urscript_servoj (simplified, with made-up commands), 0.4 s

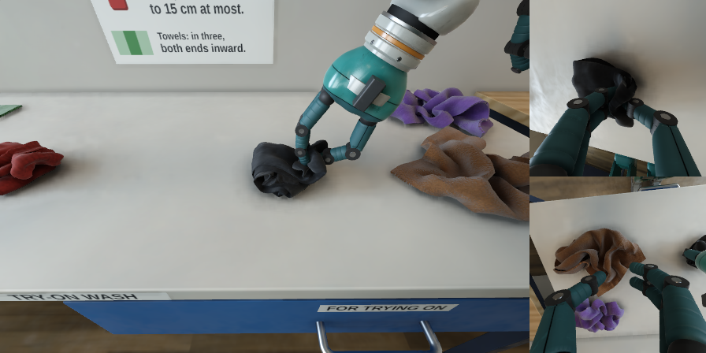R joints 79 78 -62 108 97 -91 -41, 433 -303 1002, 0 0 -100, 3 100 0, 32, tips 0 -25 145, 12 24 147, -12 24 146. L joints 98 0 -90 55 -98 94 -32, 459 -71 867, 11 38 -92, -26 -88 -40, 0, tips 0 10 145, 12 -3 147, -12 -4 146. Torso joints 483. Base. Head 0 40. Camera 193 0 1048, 77 0 -64, 0 -100 0
right: servoj([1.3781, 1.3699, -1.0816, 1.8808, 1.6875, -1.5905, -0.7119])
right: rq_move(190)
right: set_thumb([0.000, -0.025, 0.145])
right: set_index([0.012, 0.024, 0.147])
right: set_middle([-0.012, 0.024, 0.146])
left: servoj([1.7111, 0.0030, -1.5643, 0.9569, -1.7030, 1.6391, -0.5529])
left: rq_move(255)
left: set_thumb([0.000, 0.010, 0.145])
left: set_index([0.012, -0.003, 0.147])
left: set_middle([-0.012, -0.004, 0.146])
set_torso([0.483])
set_base([0.000, 0.000, 0.0000])
set_head([-0.0012, 0.6995])

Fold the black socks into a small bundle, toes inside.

right: set_thumb([0.000, -0.026, 0.145])
right: set_index([0.012, 0.025, 0.147])
left: servoj([1.6829, 0.0840, -1.5293, 1.0809, -1.6957, 1.5774, -0.5276])
left: set_thumb([0.000, -0.013, 0.132])
left: set_index([0.012, 0.015, 0.137])
left: set_middle([-0.012, 0.014, 0.137])
